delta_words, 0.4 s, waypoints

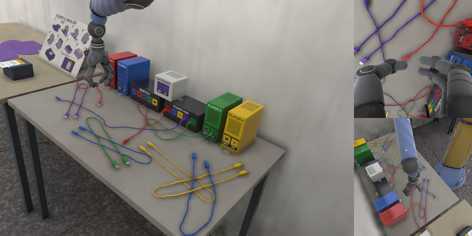R -309 586 1277, 3 100 0, 54 -2 84, 23, tips 0 -23 159, 15 22 160, -15 22 160. Base. Camera 673, 5 50 87, 99 -11 0

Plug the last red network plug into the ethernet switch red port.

R right 11 down 7 near 20 cw 20 tipleft 2 open 1t500500500i500500500m500500500 B500500500
